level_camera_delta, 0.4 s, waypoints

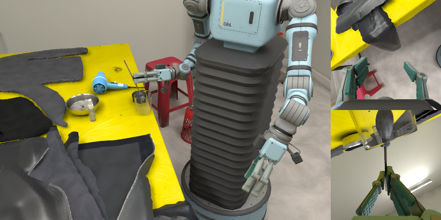R -131 596 1194, -89 -9 -44, 44 -34 -83, 4. L 235 648 626, -45 85 -26, 19 38 91, 90. Camera 758, -1 54 84, 100 1 0

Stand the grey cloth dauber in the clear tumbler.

R500537500501500499496 L500500500
